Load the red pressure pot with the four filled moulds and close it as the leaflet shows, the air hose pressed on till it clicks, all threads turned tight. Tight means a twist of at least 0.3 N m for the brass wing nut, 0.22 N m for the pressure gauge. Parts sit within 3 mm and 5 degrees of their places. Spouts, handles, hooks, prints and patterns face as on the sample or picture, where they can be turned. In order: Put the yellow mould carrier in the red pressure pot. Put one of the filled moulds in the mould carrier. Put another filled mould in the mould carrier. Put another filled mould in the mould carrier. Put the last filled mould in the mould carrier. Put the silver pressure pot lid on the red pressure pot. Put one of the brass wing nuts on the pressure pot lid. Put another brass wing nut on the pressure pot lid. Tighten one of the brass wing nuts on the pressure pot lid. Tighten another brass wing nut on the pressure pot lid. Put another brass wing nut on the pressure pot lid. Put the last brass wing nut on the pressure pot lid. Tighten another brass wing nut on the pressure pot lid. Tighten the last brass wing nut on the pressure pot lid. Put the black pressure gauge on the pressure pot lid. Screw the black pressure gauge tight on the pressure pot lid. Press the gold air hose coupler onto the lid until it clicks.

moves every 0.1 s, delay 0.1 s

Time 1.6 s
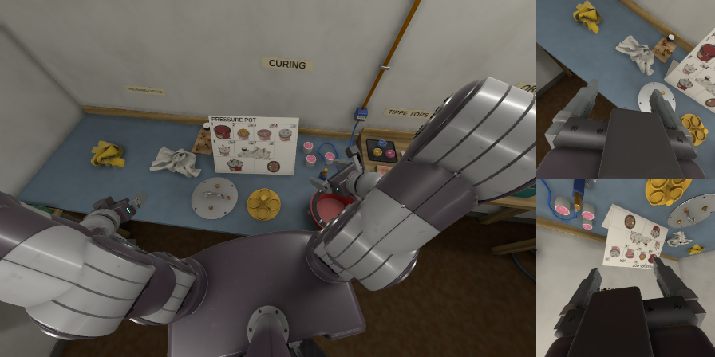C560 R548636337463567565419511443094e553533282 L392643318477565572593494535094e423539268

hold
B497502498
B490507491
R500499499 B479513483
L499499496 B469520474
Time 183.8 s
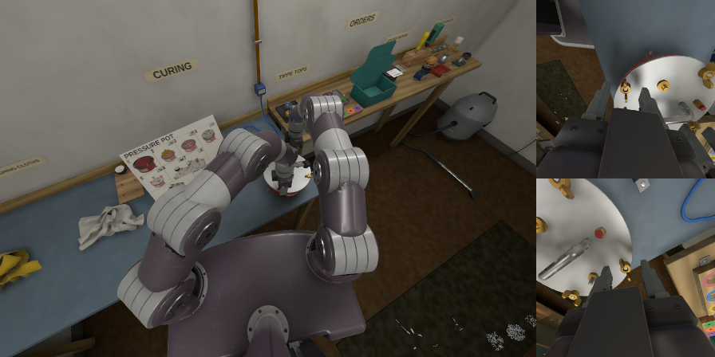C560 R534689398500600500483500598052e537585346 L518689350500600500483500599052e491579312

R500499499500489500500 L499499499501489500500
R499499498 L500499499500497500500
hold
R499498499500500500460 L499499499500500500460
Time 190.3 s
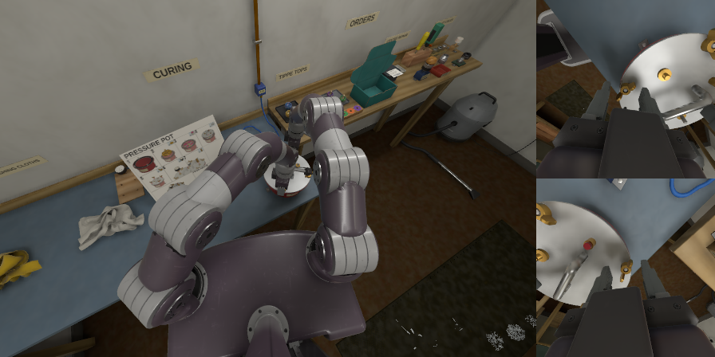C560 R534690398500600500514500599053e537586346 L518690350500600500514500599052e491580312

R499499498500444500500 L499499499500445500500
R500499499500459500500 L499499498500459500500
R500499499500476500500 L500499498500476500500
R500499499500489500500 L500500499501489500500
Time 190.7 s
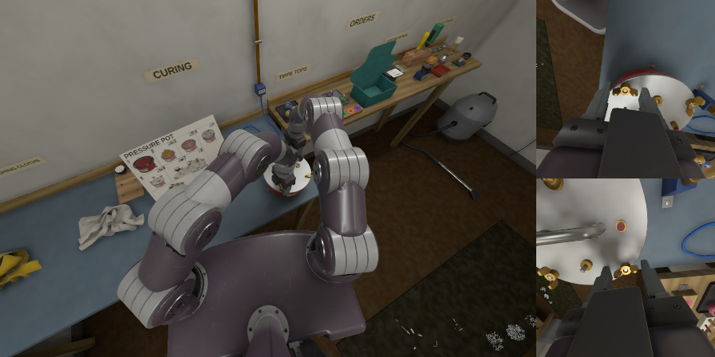C560 R534690398500600500443500582053e537586346 L518690349500600500443500582052e491580312

hold
L499499499
R499498499500500500460 L499499499500500500460
R499498499500500500460 L499499499500500500460
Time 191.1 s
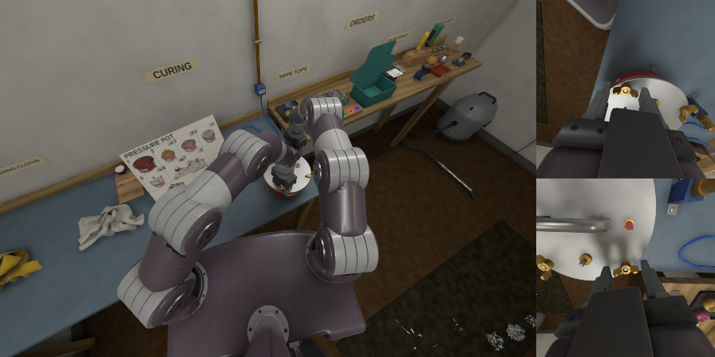C560 R534690398500600500435500576053e537586346 L518690350500600500435499576052e492580312

R499499499501500500460 L499499498500500500490
R499499499500500500490 L499499498500500500490
R499499499500504500490 L499499498500504500490
R499499499501524500490 L499499498500524500500
R499499499501545500500 L499500498500545500500
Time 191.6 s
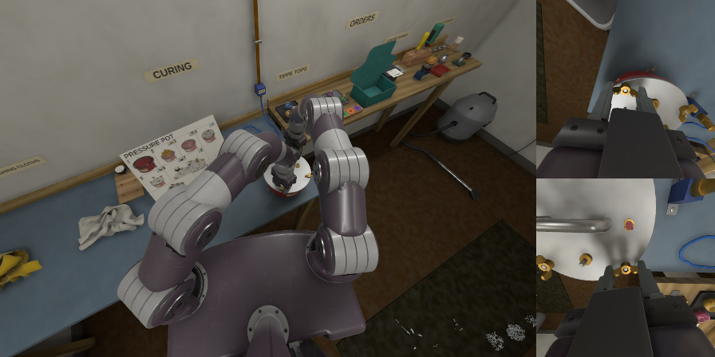C560 R534690398500600500437500577042e537586346 L518690350500600500436499577042e491580312

R499499499501555500500 L499500498500555500500
R499499499501557500500 L499500498500557501500
R499499499501558500500 L499500498500558501500
R499499499501558500500 L499500498500558501500
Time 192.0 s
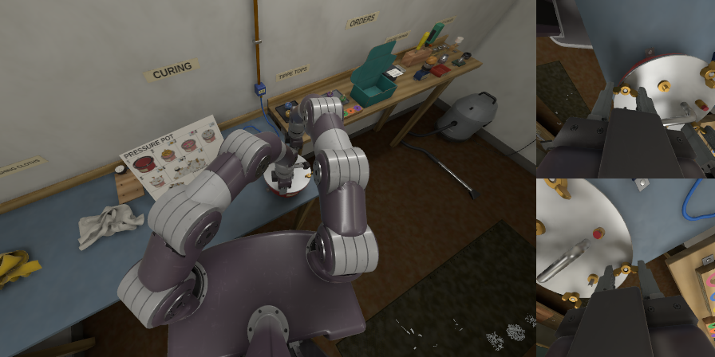C560 R534690398500600499503501600042e537586346 L518690350500600500503500600042e491580312

R499499499501558500500 L499500498500558501500
R499499499501558500500 L499500498500558501500
R499499499501558500500 L499500499501558501500
R499499499501558500500 L499500499501558501500
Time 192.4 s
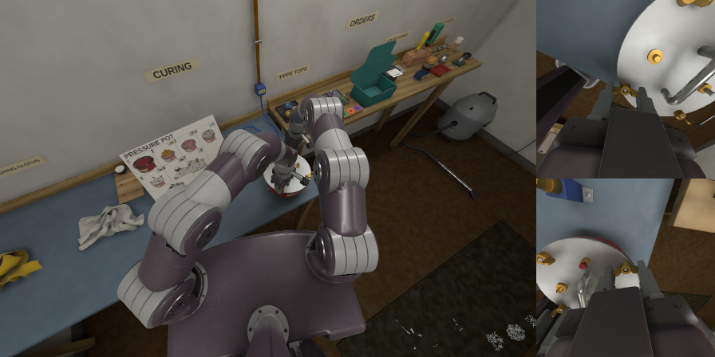C560 R534690398500600499576500565042e537586346 L518690349501600500576500565042e491580312

R499499499501558500500 L499500499501558501500
R499499499500558500500 L499500499501558501500
R499499499500558499500 L499500499501558501500
R499499499500558499500 L499499499501558501500
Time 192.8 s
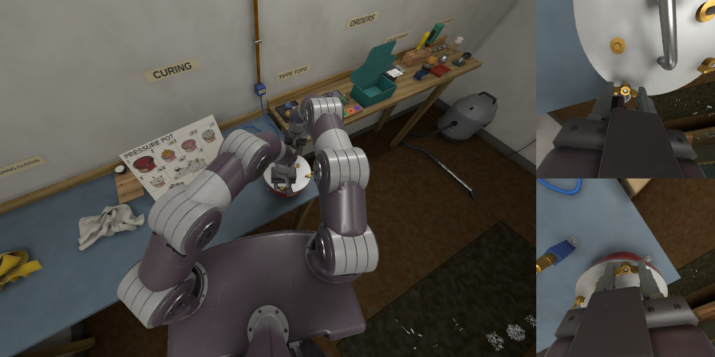C560 R534690398500600500599500486042e537586346 L518690350500600499599499487042e491580312

R499499499500558500500 L499499499501558501500
R499499499500558500500 L499499499501558501500
R499499499500558500500 L499499499501558501500
R499499499500558500500 L499499499502558500500
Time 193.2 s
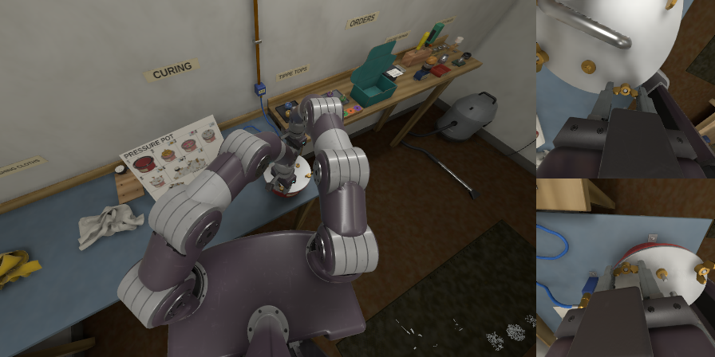C560 R534690398500600500556500417042e537586346 L518690350500600499556499417042e491581312

R499499499500558500500 L499499498502558500500
R499499499500558500500 L499499498502558500500
R499499499500557500500 L499499498502558500500
R499499499500555500500 L499499498502555500500
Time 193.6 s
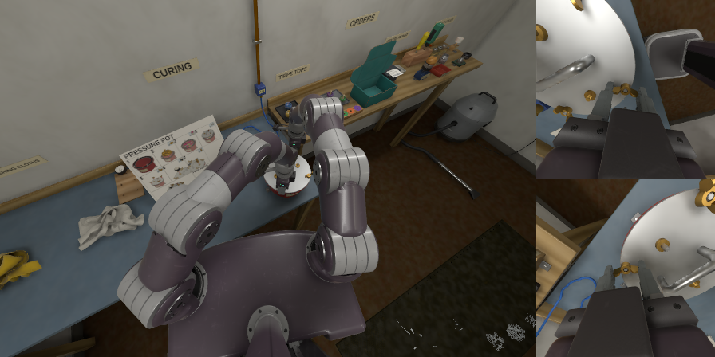C560 R533690398500600500476500403042e537586346 L518691349500600499477499403042e491581312

R499499499500541500500 L500499498502541500500
R499499499500525500510 L500499498501525500510
R499499499500511500500 L499499498501511499500
hold
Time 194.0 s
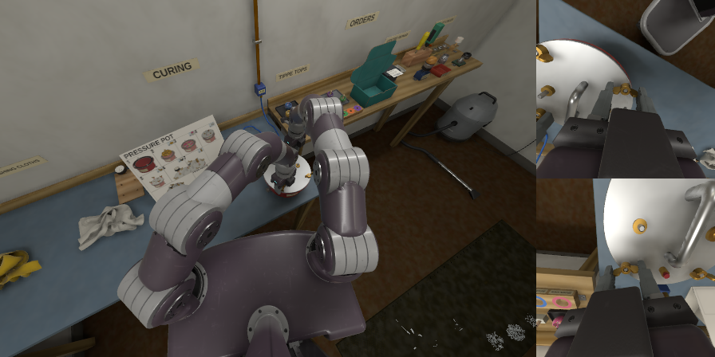C560 R534690398500600500426500433045e537586346 L518691349499600499426498433053e492581312

hold
R500499499500500500500 L500499500
hold
hold
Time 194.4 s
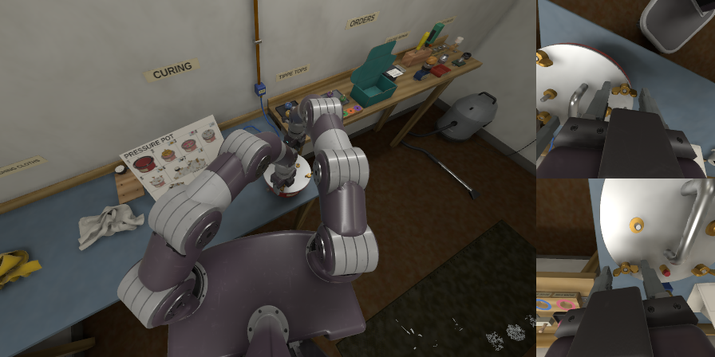C560 R534690398500600500424500435052e537587346 L518691349500600500424500435052e491580312

hold
R499497498500477500500 L499498499500477500500
R499497498500454500500 L499498499500454500500
R499497499500443500500 L499498499500443500500
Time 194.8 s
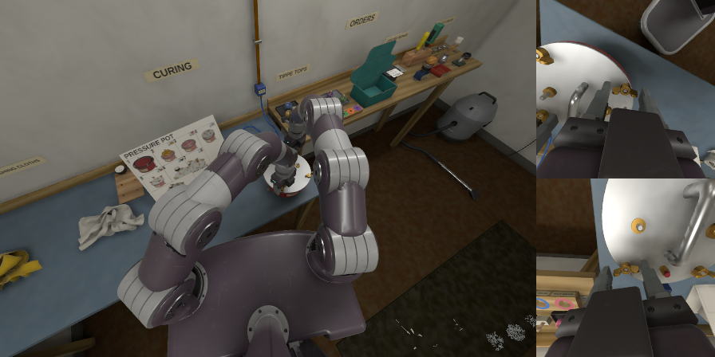C560 R534690398500600500431500427052e537586346 L518690349500600500432500427052e491580312

R499498499500442500500 L499498499500442500500
R499497499500442500500 L500497499500442500500
R500497499500442500500 L500497499500442500500
R500498499500442500500 L499498499501442499500
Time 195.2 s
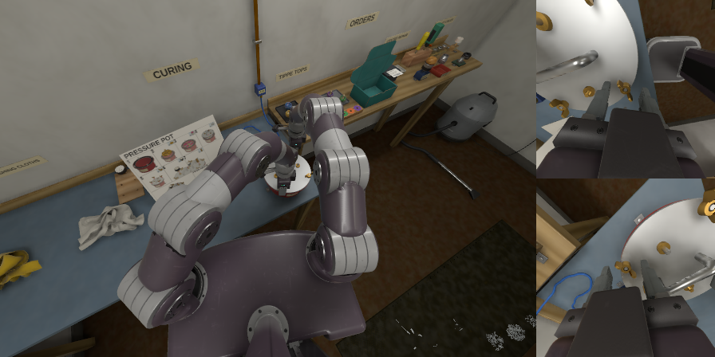C560 R533689398500600500507500400052e537586346 L518690350500600500507500400052e491580312

R499499498500442500500 L499499499501442499500
R499499498500442500500 L499499498500442500500
R499499499500442499500 L499499498499442500500
R500499499500442499500 L499499499500442499500
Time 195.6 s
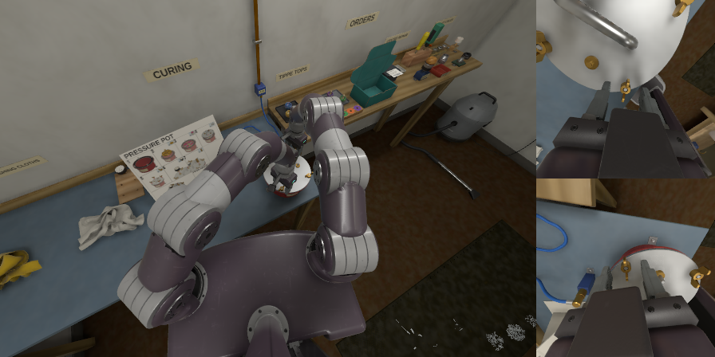C560 R534689398500600500579500439052e537586346 L518689350500600500579501439052e491580312

R499499499500442500500 L499499499500442499500
R499498499500443500500 L499499499500443499500
R499498499500443500500 L500499499500443500500
R500499498500442500500 L500499499500442500500
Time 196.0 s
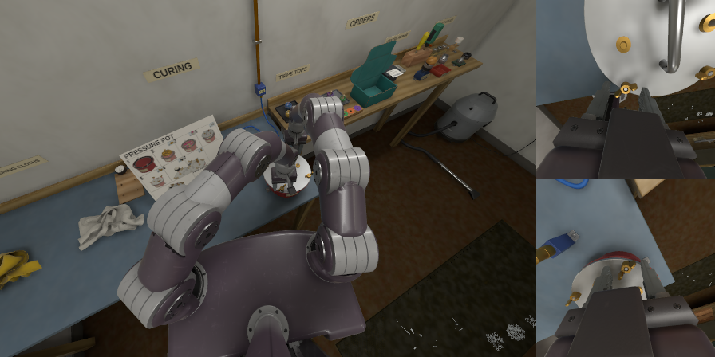C560 R534689398500600500598500518052e537586346 L518689349500600500598500518052e491580312

R500499498500442500500 L500499499500442499500
R499499499500442499500 L499500499501442499500
R499499499500442499500e499499503 L499499498500442500500e500502500
R499499499500442500500 L499499498500442500500
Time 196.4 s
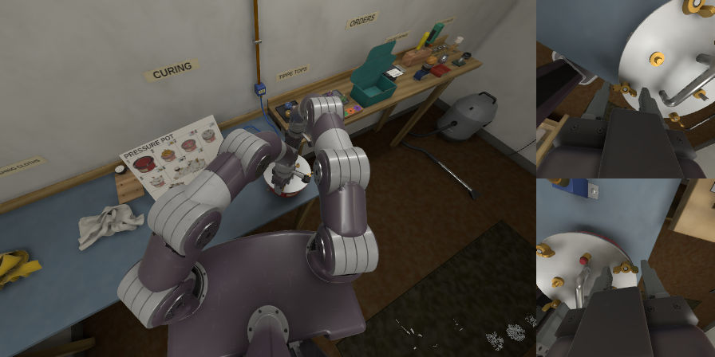C560 R534689398500600500553500585052e537586346 L518690350500600500553500585052e491580312

R500499499500442500500 L499499499500442499500
R500499499500442500500 L499500499500442499500
R499498499500445500500 L499498499500445500500
R499498499500459500500 L499499499501459500500
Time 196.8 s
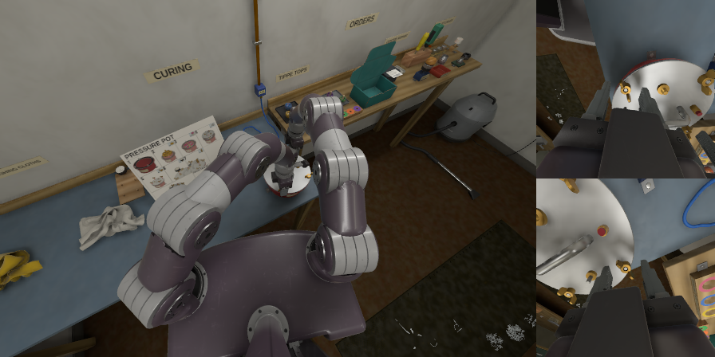C560 R534690398500600500473500596052e537586347 L518691349500600500472500596052e491581312

R499499498500475500500 L500499499501476500500
R499499498501489500500 L500499499500489500500
hold
hold
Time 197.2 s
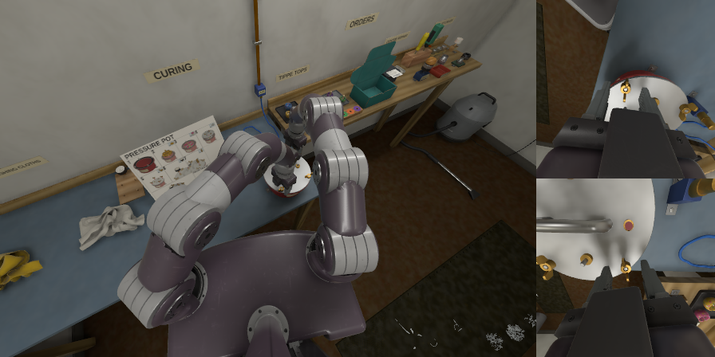C560 R534690398500600500435500576052e537586347 L518690350500600500436500576052e491581312

R500499499500500499460 L499499498500500500460
R500499499500500499460 L499499498500500500460
R499498499500500500460 L499499499500500500460
R499498499500500500487
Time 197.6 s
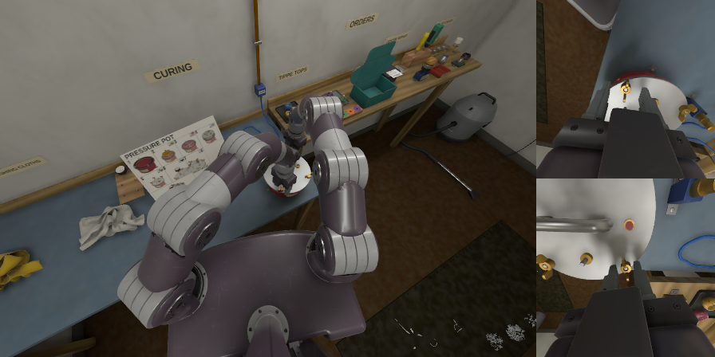C560 R534690398501600500435500576013e537586347 L518690349500600500435500576052e491581312

hold
hold
L499499498501501500475
hold
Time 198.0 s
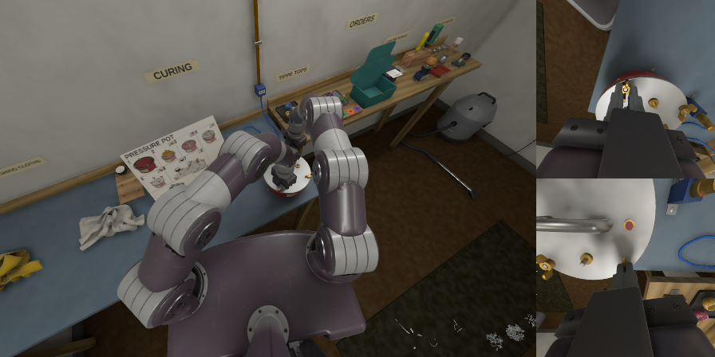C560 R534690398501600500435501576003e537586347 L518690350500600500435500576012e491581312

L499499499500500500500
hold
R499498499500504500500 L500499499500503500500
R499499499500523500500 L500499499500522500500
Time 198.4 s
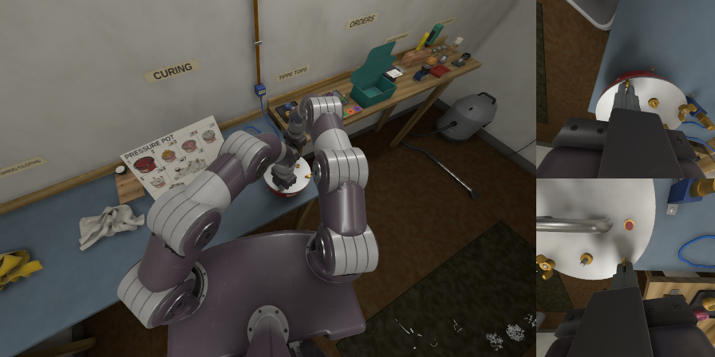C560 R534690398501600500436501577003e537586347 L518690350499600500436499577003e491581312

R499499499500543500500 L500500499500543500500
R499499499500553500500 L500500499500554500500
R499499499501556500500 L500500498500556500500
R499499499501557500500 L500500498500556500500
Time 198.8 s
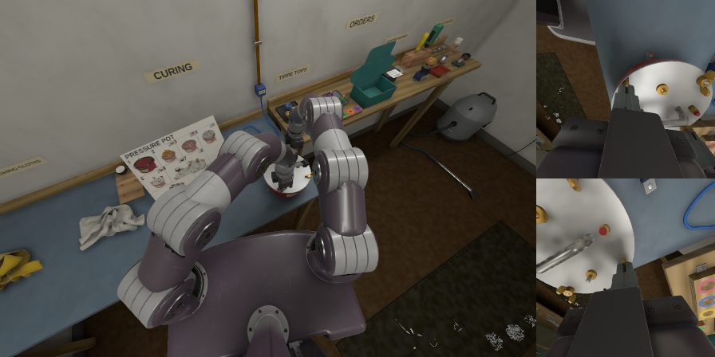C560 R534690398501600500490501599003e537586347 L518691350500600500490500600003e491581312

R499499499501557500500 L500500498500557501500
R499499499501556500500 L500500498500556501500
R499499499501556500500 L500500498500556501500
R499499499501556500500 L499500498500556501500
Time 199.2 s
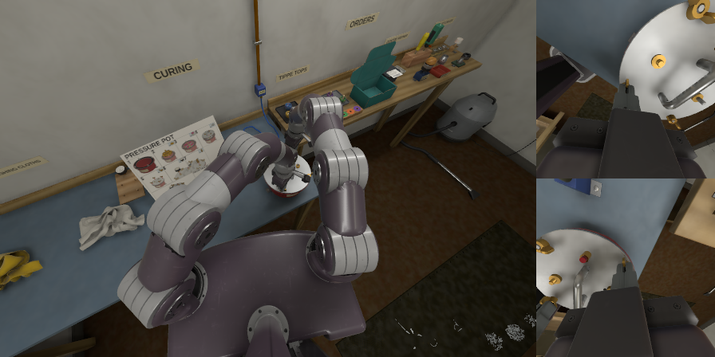C560 R534690398501600499565500576003e537586346 L518691350500600500565500576003e491581312

R499499499501556500500 L499500498501556501500
R499499499501556500500 L499500498501557501500
R499499499501556500500 L499499498501556501500
R499499499501556500500 L499499498501556501500
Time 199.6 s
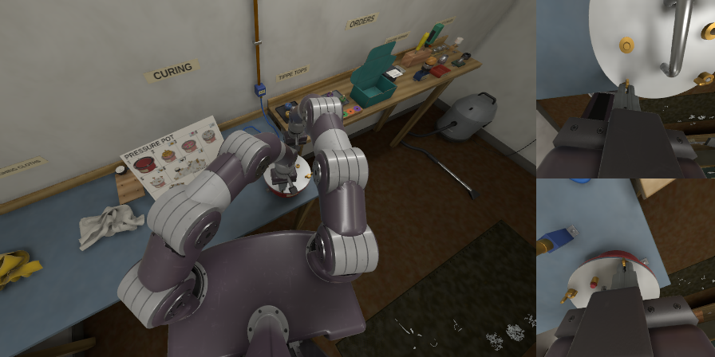C560 R534690398500600499600500505003e537586346 L518691349500600499600500505003e491581312

R499499499501556500500 L499499498501556501500
R499499499501556500500 L499499498501556500500
R499499499501553500500 L499499498501553500500
R499498499501536499500 L499499498501537500500
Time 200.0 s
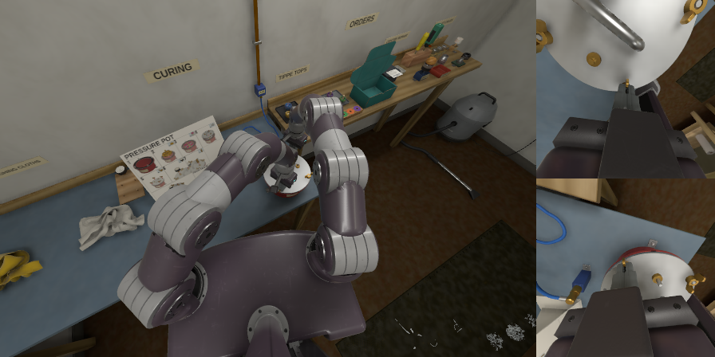C560 R533690398500600499573499431003e537586346 L518691349500600499573500432003e491581312

R499498499501518499540 L499499498501518500540
R499498499501507499540 L499499498501506500540
R499499499501502499540 L499499499501502500538
R499499499501500500511
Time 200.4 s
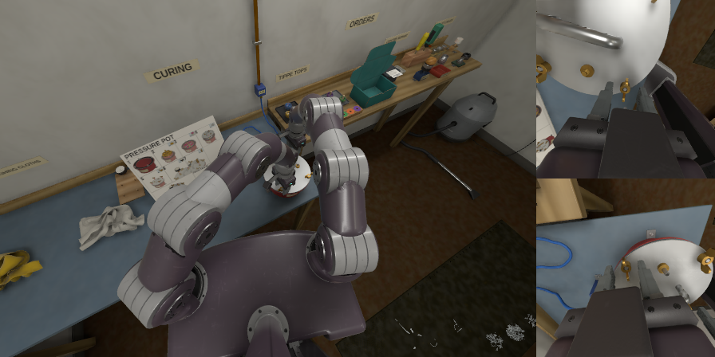C560 R533690398500600500553500415048e537586347 L518691349499600500553500415043e491581312

R500499499500499500500
hold
R500499499500496500500 L500499499500496499500
R499499498500479500500 L499499498500478499500
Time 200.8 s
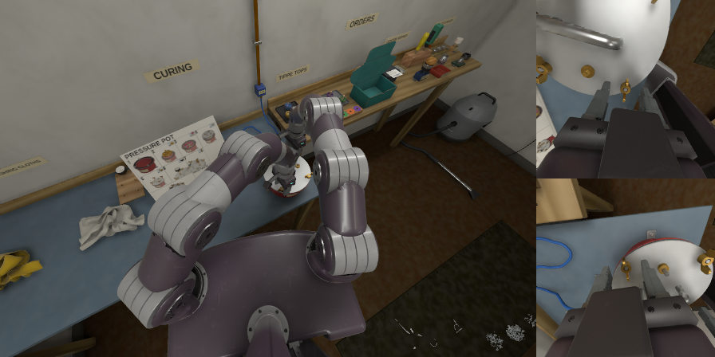C560 R534690398500600500554500416053e537586346 L518691350499600500553500415053e491581312

R499499498500459500500 L499499498500459500500
R499499499500449499500 L499499499500449500500
R500499499500447499500 L500499499500447500500
R499499499500447500500 L499499499500447499500
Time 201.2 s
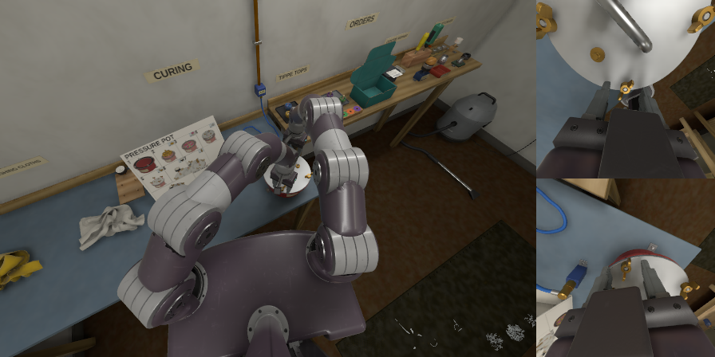C560 R534690398501600500591499458053e537586347 L518691350500600500591500459053e491581312

R499498499500446500500 L499499499500446499500
R499498499500446500500 L499499499500446500500
R499499498500447500500 L499499499500447500500
R500499498500447500500 L500499499501447499500
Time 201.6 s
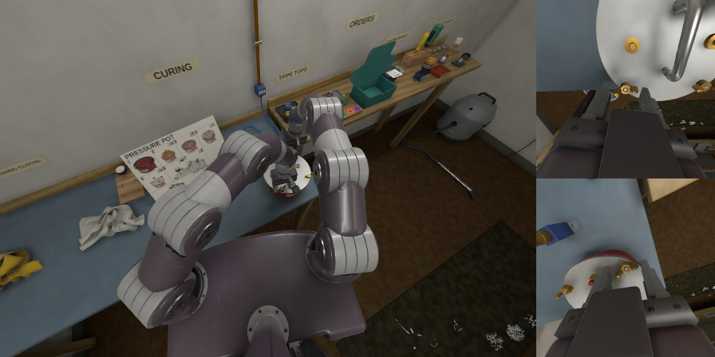C560 R533690398500600500594500534053e537586346 L518691350499600500594501534053e491581312

R500499499500447499500 L499499499501447499500
R499498499500447499500 L499499498500447500500
R499499499500446500500 L499499498500446500500
R499499499500446500500 L500499499500446499500
